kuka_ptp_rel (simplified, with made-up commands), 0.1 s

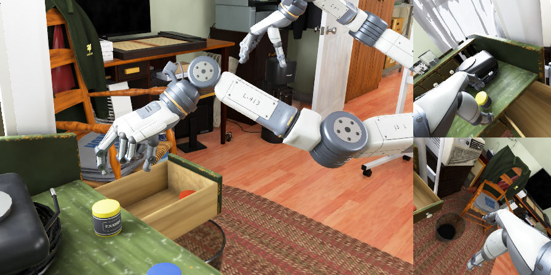R joints 117 3 -77 58 -105 95 -127, 530 31 1001, 0 0 -100, 100 0 0, 96, tips 15 -12 123, 21 106 124, 4 106 125, -13 107 122, -28 104 102. L joints 85 49 -46 46 28 -75 45, 588 546 887, 23 10 -97, -51 -83 -21, 67, tips 15 -6 125, 24 -87 125, 6 -88 125, -10 -40 66, -22 -39 59. Torso joints 351. Camera 132 1062 1217, 45 -81 -38, -87 -49 1

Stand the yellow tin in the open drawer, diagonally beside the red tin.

L: PTP_REL {A1 1.16, A2 -1.02, A3 -0.04, A4 -5.33, A5 -1.74, A6 3.70, A7 0.56}
L: GRIP(67.3)
